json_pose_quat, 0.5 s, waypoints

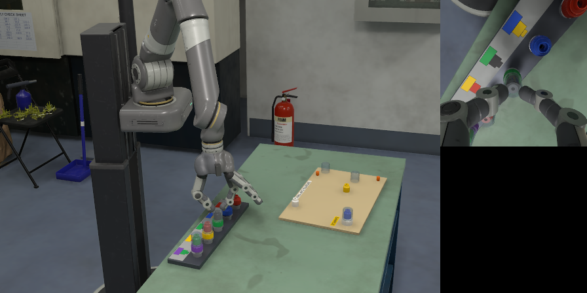R 321 -369 917, 4 1 -100, 94 35 4, 13, tips 0 -19 174, 30 118 163, 0 17 177, -30 118 162. Base. Camera 561 -1900 1718, -14 92 -37, 99 13 -3
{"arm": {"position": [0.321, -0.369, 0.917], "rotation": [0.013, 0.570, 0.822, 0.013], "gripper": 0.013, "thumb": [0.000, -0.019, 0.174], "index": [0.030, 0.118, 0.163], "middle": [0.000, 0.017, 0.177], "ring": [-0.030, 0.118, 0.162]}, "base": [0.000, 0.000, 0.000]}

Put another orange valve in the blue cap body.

{"arm": {"position": [0.321, -0.369, 0.929], "rotation": [0.012, 0.569, 0.822, 0.015], "gripper": 0.021, "thumb": [0.000, -0.023, 0.176], "index": [0.030, 0.123, 0.159], "middle": [0.000, 0.022, 0.178], "ring": [-0.030, 0.124, 0.157]}}
